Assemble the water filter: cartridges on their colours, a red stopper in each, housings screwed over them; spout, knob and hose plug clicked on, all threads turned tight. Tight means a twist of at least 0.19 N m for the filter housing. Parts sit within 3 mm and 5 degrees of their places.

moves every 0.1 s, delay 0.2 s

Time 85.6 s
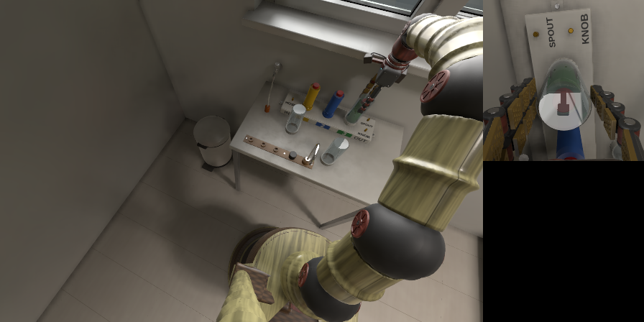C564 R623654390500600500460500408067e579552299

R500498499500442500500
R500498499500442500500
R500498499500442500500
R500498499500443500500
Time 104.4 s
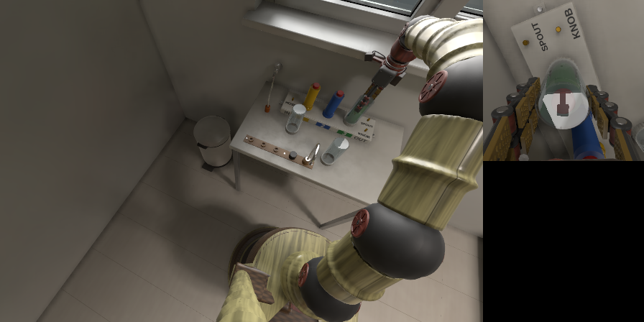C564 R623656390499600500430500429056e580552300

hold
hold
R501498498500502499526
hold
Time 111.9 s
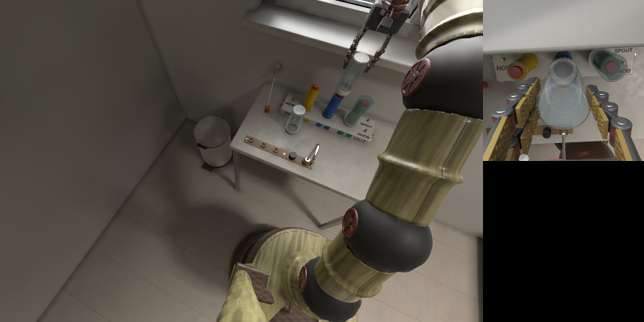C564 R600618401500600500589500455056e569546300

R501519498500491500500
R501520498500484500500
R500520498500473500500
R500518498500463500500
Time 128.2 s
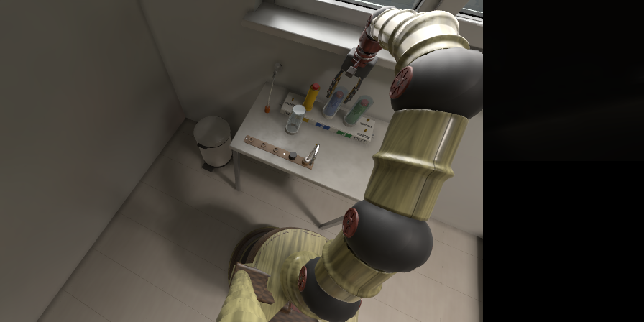C564 R601655400499600500574501432056e571553305

R501499500500558499500
R501499500500558499500
R501499499500558499500
R501499499500553500500
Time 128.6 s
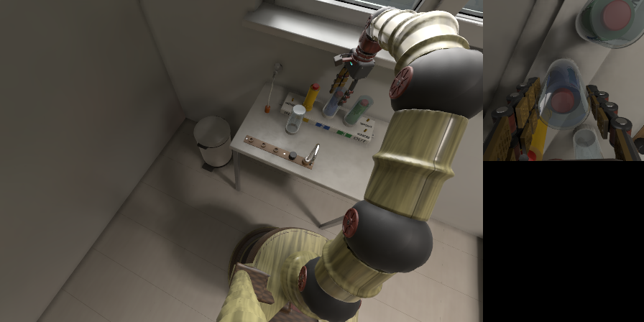C564 R601655401500600500490500401056e571553305

R501499499500546500500
R501498499500532500500
R501498499500516500500
hold
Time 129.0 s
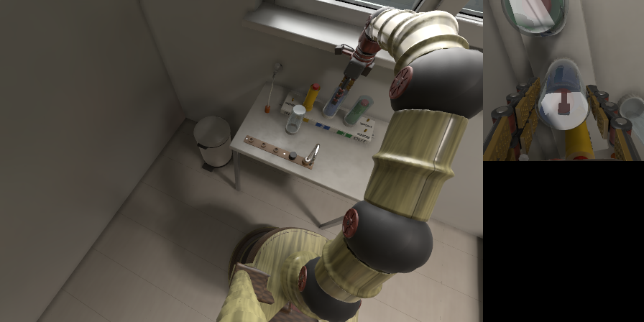C564 R601656400500600500432500427056e570553304

hold
R501498499500500500511
hold
hold
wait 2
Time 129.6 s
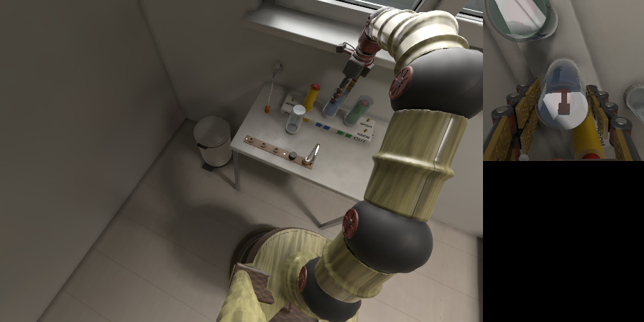C564 R600656400500600500428500430056e570553304

hold
hold
hold
R501499499500497500500
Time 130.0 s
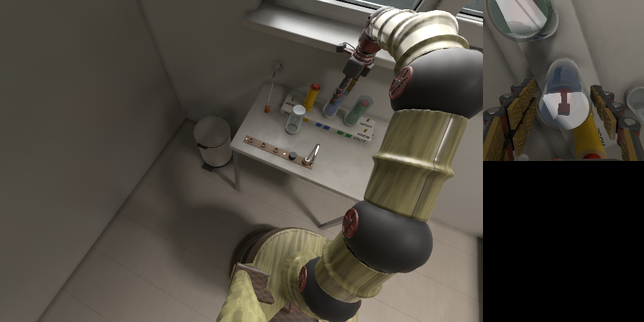C564 R601656400500600500429500430067e570553304

R501499499500484500500
R501498499500469500500
R500498498500456500500
R500498498500447500500
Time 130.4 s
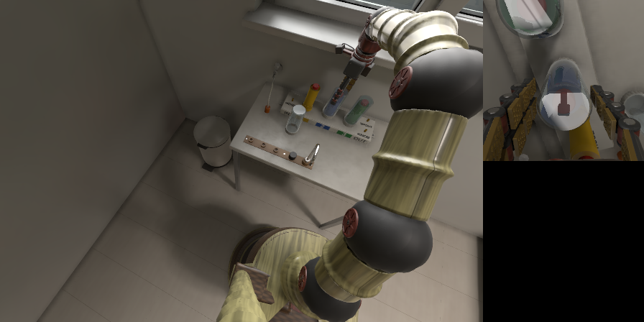C564 R601656400500600500440500420067e570553304

R500498498500443500500
R501498499500442500500
R501499499500443500500
R501499499500443500500
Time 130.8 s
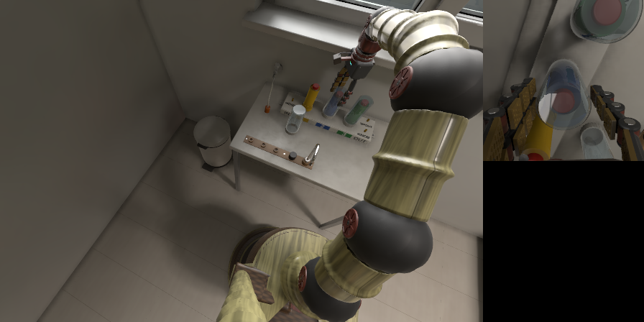C564 R601655400500600500520500402067e570553304

R501498499500442500500
R501498499500442500500
R500498499500443500500
R500499498500443500500
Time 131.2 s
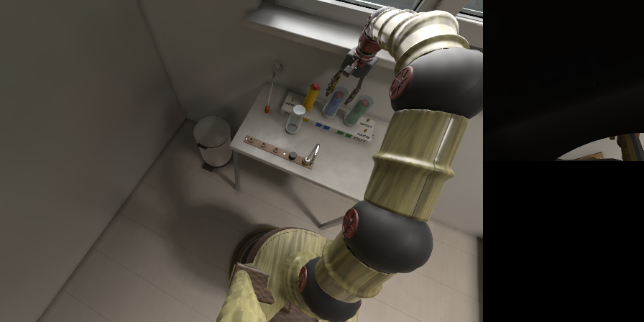C564 R601655400500600500580500440067e570553304

R500498498500442500500
R501498499500442500500
R501498499500442500500
R501499499500443500500
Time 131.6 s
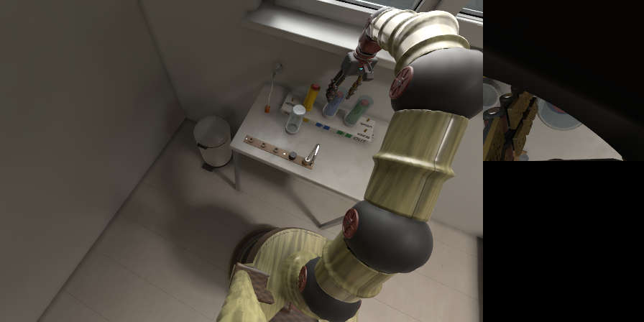C564 R601655400500600500598500518067e570553304

R501498499500443500500
R500498499500444500500
R500498499500450500500
R500499498500459500500
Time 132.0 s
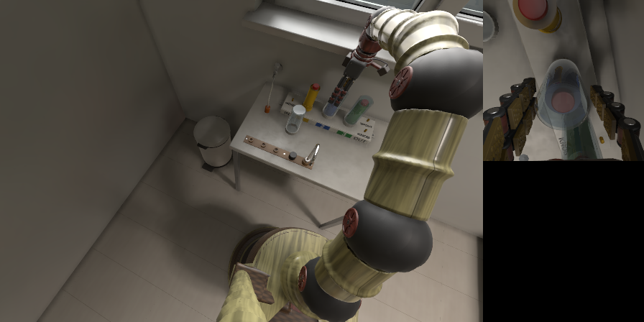C564 R601655400500600500554500584067e571553305

R501498499500476500500
hold
R501498499501499500500
hold
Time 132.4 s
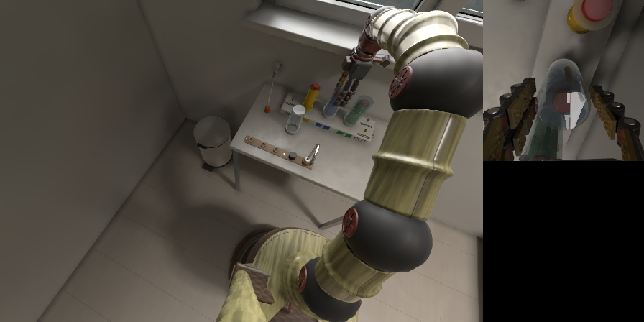C564 R601655400500600500509500600067e570553305

hold
R500498499500500500483
hold
hold
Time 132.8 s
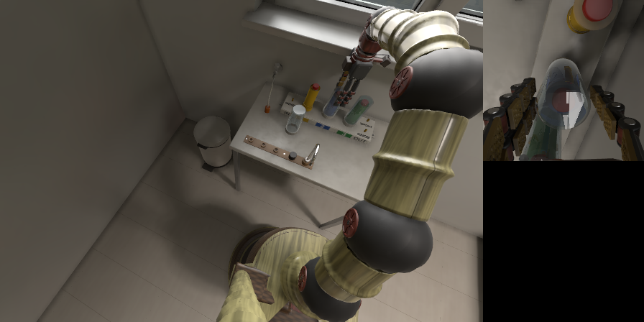C564 R601655400500600500509500600067e570553304

hold
hold
hold
hold
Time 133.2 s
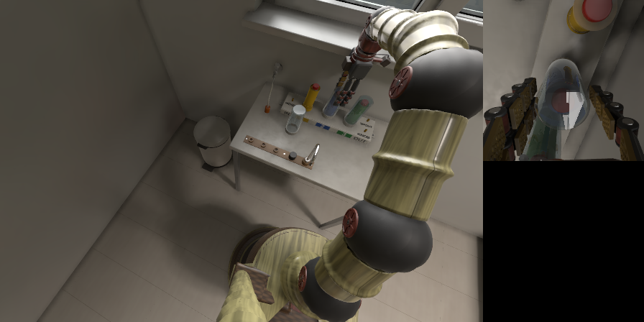C564 R601655400500600500509500600062e570553304

hold
hold
R501499499500500500493
R501499499500503500504
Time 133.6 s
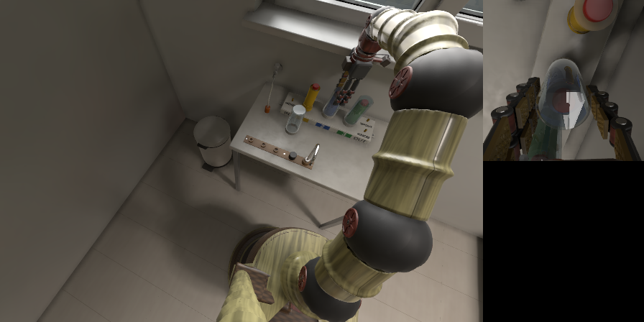C564 R601655400500600500509500600056e570553305

R501499499500515500500
R501499499500530500500
R501499499500545500500
R501499499500554500500
R501499499500557500500
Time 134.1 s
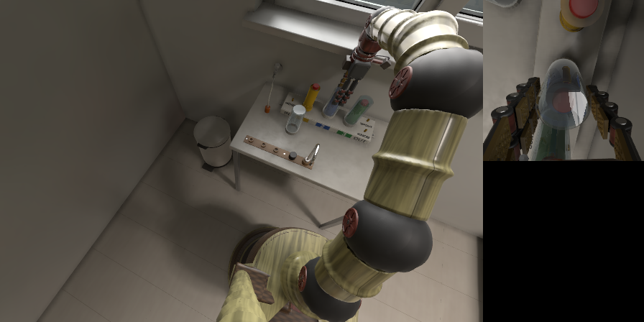C564 R601655400500600500529500596056e571553305

R501499499500558500500
R501499499500558500500
R501499499500558500500
R501499499500559500500
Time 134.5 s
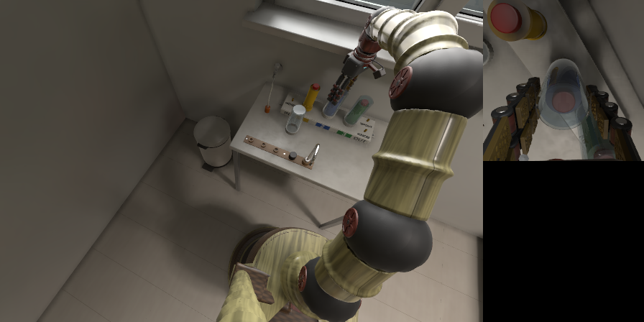C564 R601656400500600500588500548056e571553305

R501499499501559500500
R501499499501558499500
R501499500500558499500
R501499500500558500500
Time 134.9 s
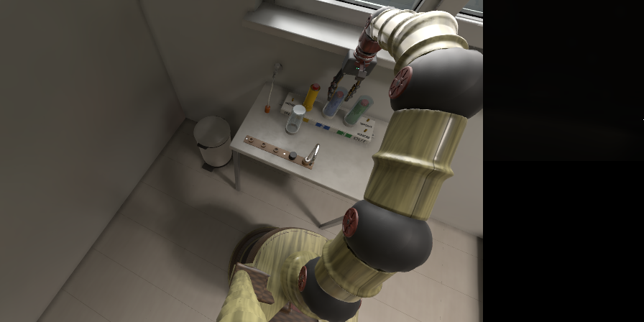C564 R601656400499600500595500467056e571553305

R501499499500558499500
R501499499500558499500
R501499499500559499500
R501499499500559499500
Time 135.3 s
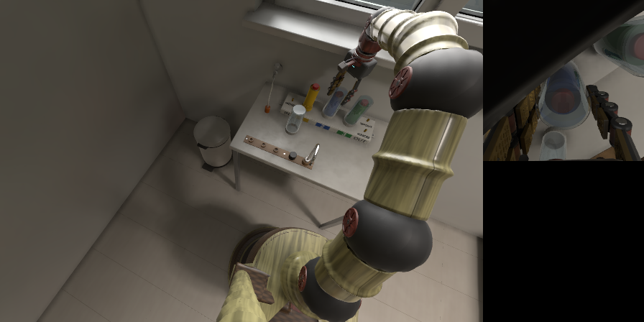C564 R601656400499600500531500405056e571553305

R501499499500557499500
R501499499500550500500
R501499499500541500500
R501499499500524500500
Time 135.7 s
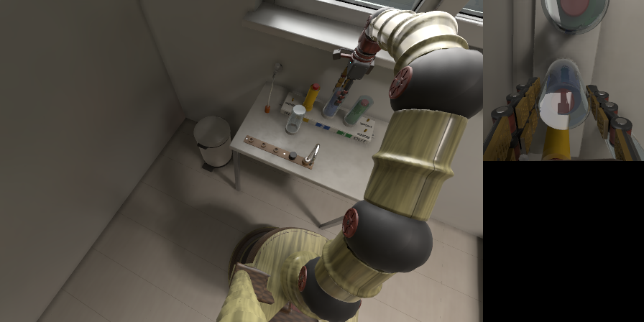C564 R601656400500600500461500408056e571553305

R501499499500509500500
hold
hold
R501499499500500500511
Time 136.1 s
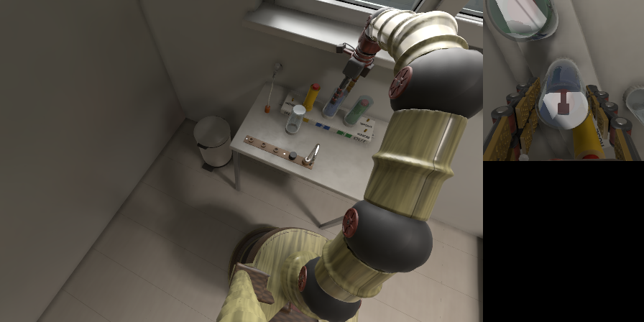C564 R601656400500600500429500429056e571553305

hold
hold
hold
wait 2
R500498498500492500500
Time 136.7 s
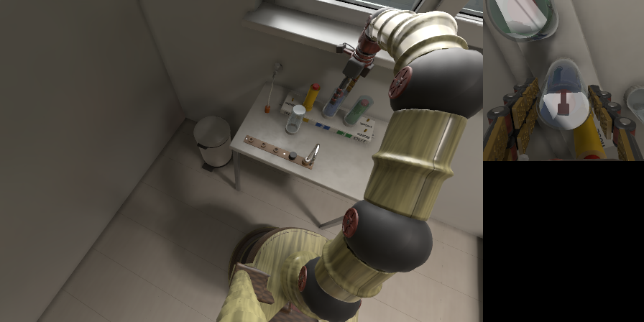C564 R601656400500600500429500430065e570553305

R501498499500477500500
R501498499500462500500
R501498499500451500500
R500498498500445500500
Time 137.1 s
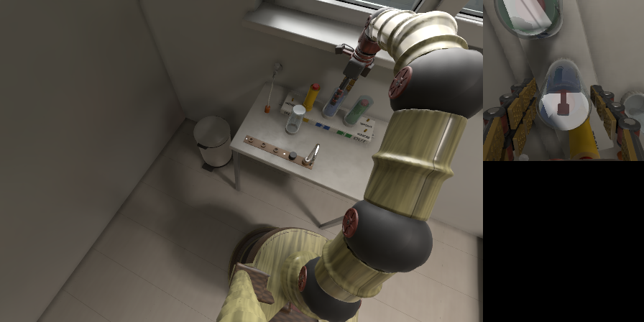C564 R601656400500600500445500416067e570553305

R500498498500442500500
R500498499500442500500
R501499499500443500500
R501499499500443500500
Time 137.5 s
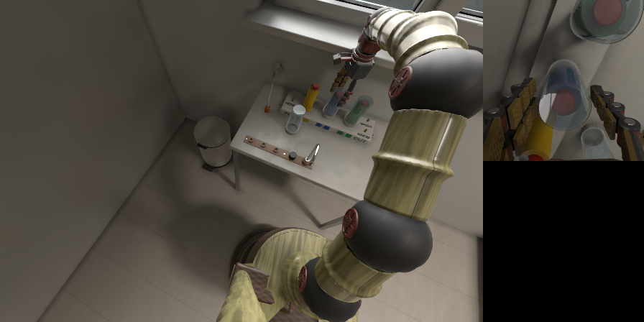C564 R601656400500600500510500401067e570553304

R501499498500442500500
R500498499500442500500
R500498499500442500500
R501498499500442500500
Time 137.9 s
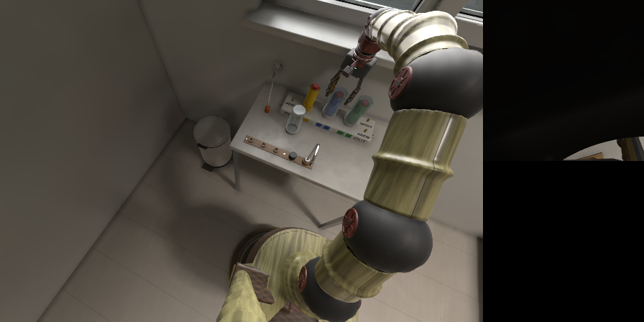C564 R601656400500600500580500440067e570553304

R501498498500443500500
R501498498500443500500
R500498499500442500500
R500499499500442500500
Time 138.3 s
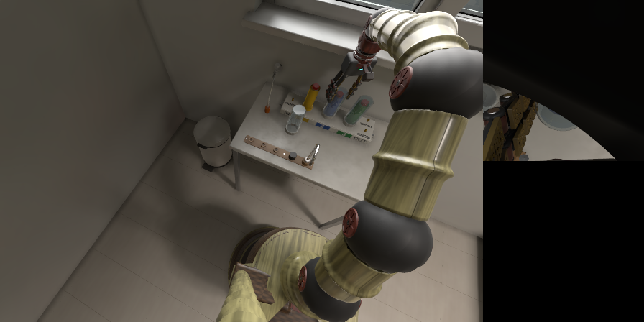C564 R601656400500600500598500517067e570553304

R500499499500443500500
R501498499500447500500
R501498499500454500500
R501498499500467500500
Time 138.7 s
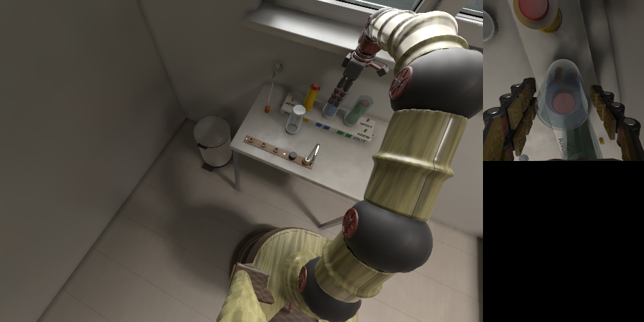C564 R601656400500600500554500584067e570553304

R500499498500484500500
hold
hold
hold
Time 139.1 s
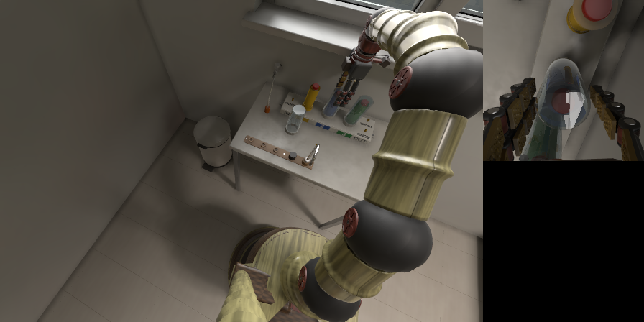C564 R601656400500600500509500600067e570553305

R501498499500500500483
hold
hold
hold
hold
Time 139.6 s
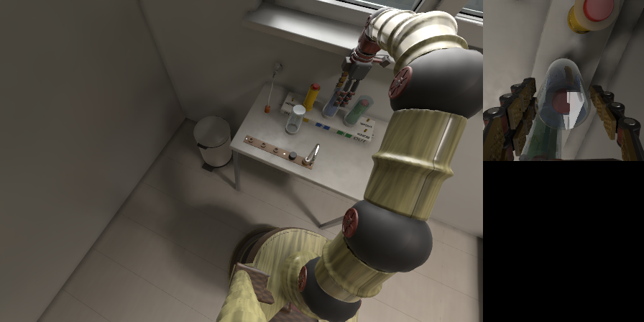C564 R601656400500600500509500600067e570553305

hold
hold
R500498499500500500493
R500498499500509500504
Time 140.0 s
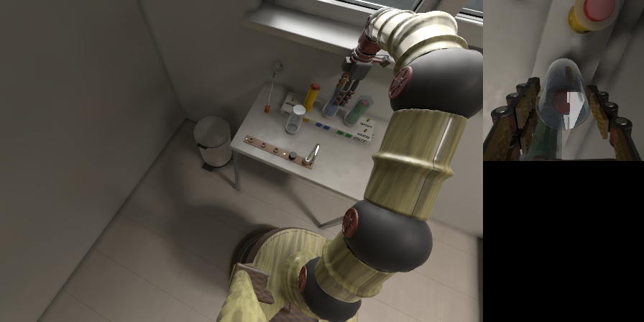C564 R601656400500600500509500600056e570553305

R500498499500523500500
R500498499500538500500
R500498499501550500500
R500498499501556500500
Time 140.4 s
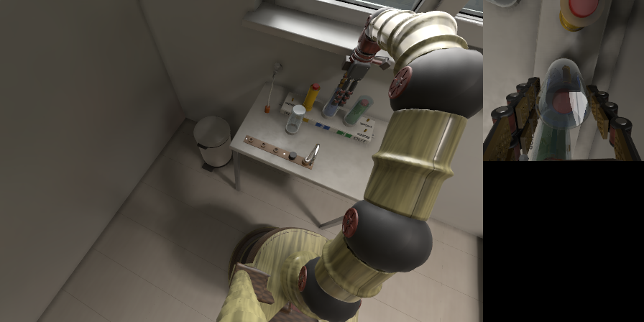C564 R601656400500600500529500596056e570553305

R500498499501558500500
R500498499501558500500
R501498500501558500500
R501498500500558499500
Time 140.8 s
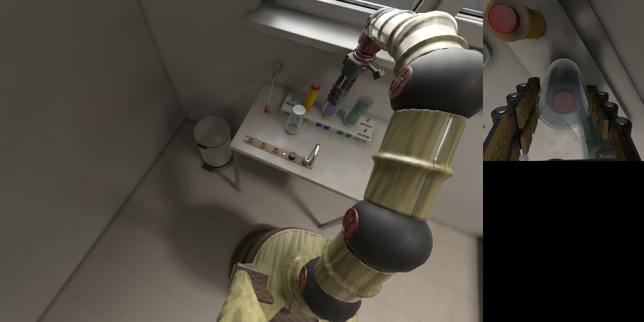C564 R600656400500600500593501537056e570553305

R501498500500558499500
R501498500501558499500
R501498500501558499500
R501498500501558499500
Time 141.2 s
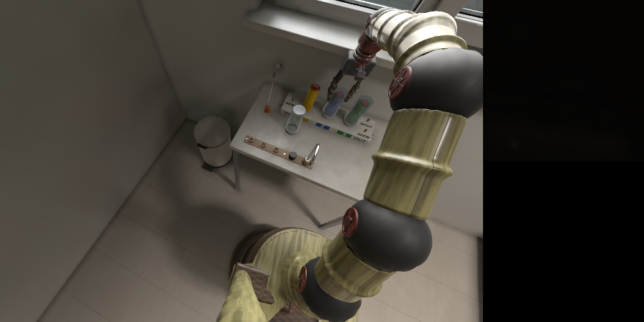C564 R601656400499600499594500466056e571554305

R501498499500558499500
R501498499500558499500
R501498499500558499500
R501498499500555499500
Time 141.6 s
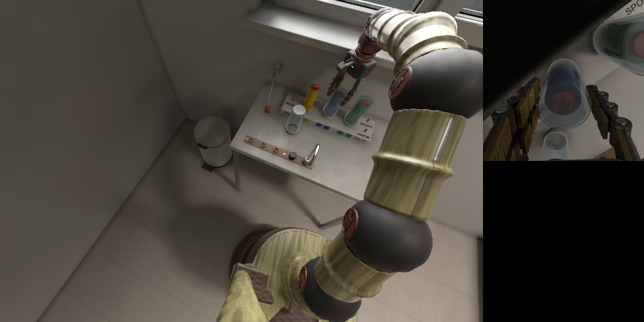C564 R600656400499600500539500408056e571553305

R502498499500550499500
R502498499500542500500
R501498499500534500500
R501498499500529500500
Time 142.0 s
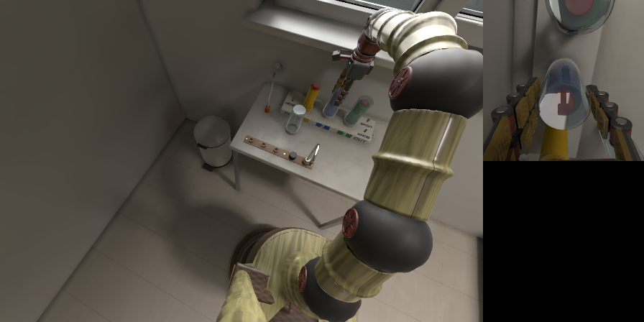C564 R601656400500600500466500406056e571553305

R500498499500527500500
R501498500500521500500
hold
hold
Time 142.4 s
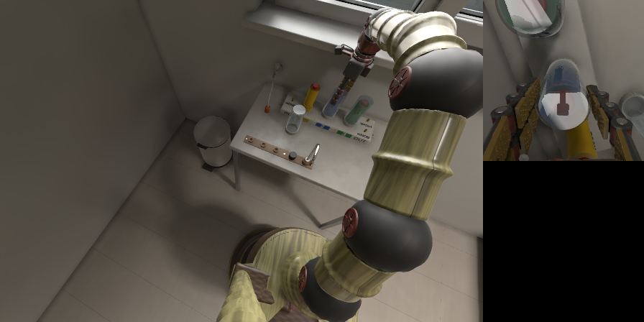C564 R600656400500600500434499425057e570554305

hold
R502499498501502500526
hold
hold
R502499498500501499500
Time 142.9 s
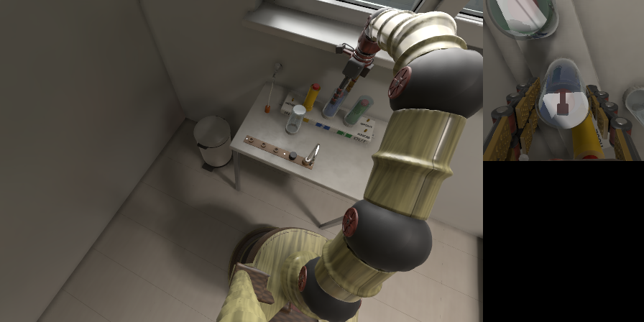C564 R601656400499600500430499429056e571554305

hold
hold
hold
R500498499
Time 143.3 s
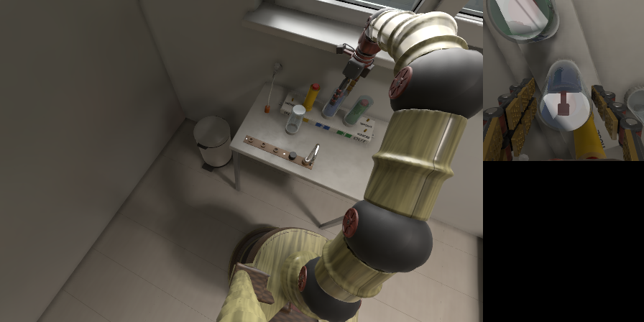C564 R601656400500600500429500429074e570553305

R500494499
R500488499
R496479498500496500500
R490472495500488500500
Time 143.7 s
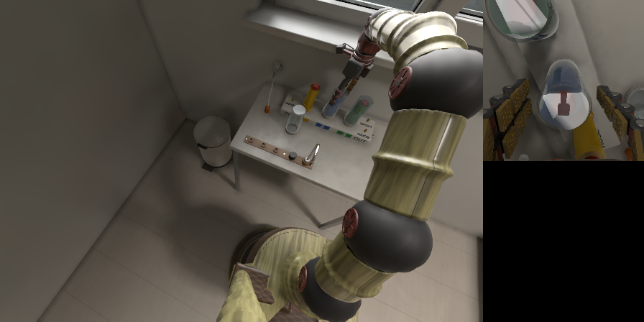C564 R601655400500600500429500429083e570553304

R482472492500477500500
R473479488500466500500
R467487486500457500500
R464492485500453500500
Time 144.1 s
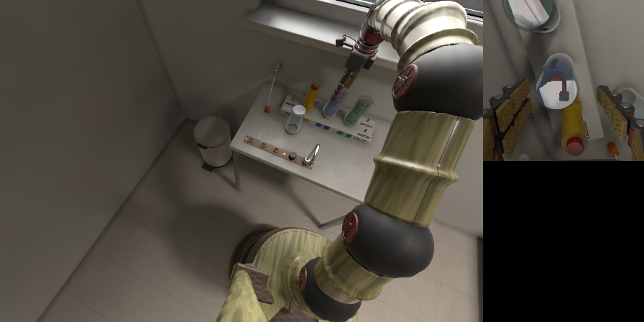C564 R597647399500600500442500419083e568549301

R463496485499452500500
R463499485499451501500
R463501485499451501500
R463502484499452501500
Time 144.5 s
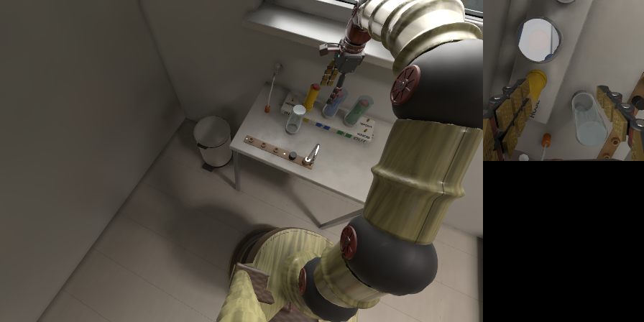C564 R580643393501600500511500401082e559543293

R464503485500454500500
R468506487500458500500
R475508489500467501500
R485510493499479501500
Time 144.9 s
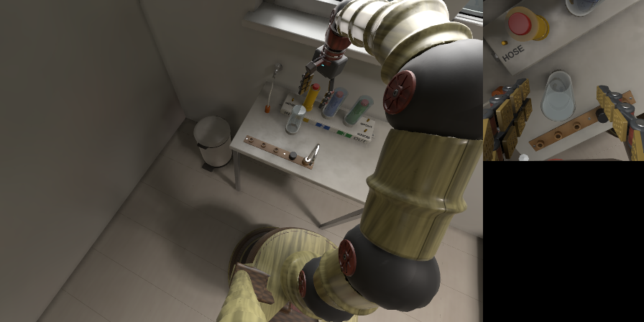C564 R565645388501600500571500430082e554540288

R493507496500489501500
hold
R500499498
R501498499500500500500
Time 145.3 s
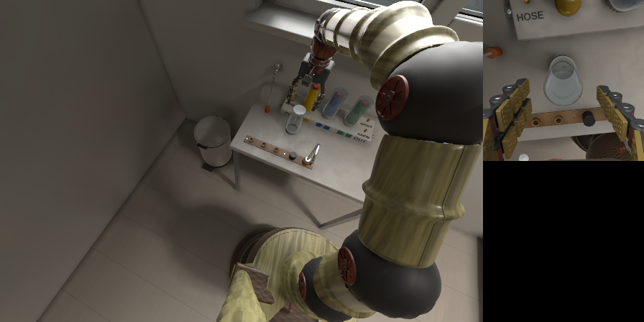C564 R559649385500600500588500452082e552540288

hold
R500502499
R500509498
R500519497
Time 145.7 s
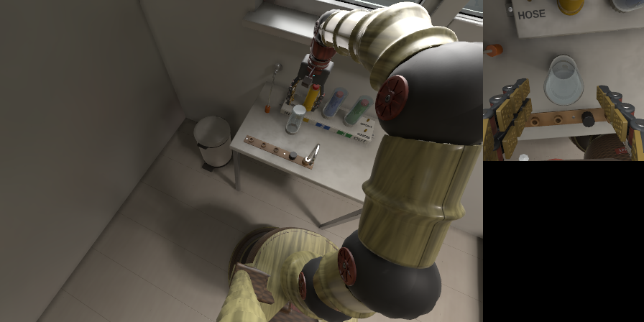C564 R559649385500600500588500452082e552540288

R500528497
R500530498
R501524499
R501514499
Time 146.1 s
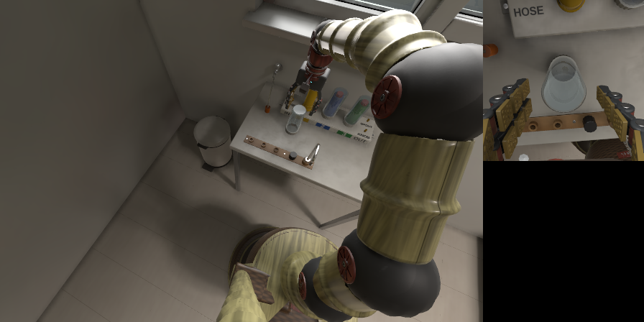C564 R559657385500600500588500452082e552542290

R501504499
hold
hold
hold
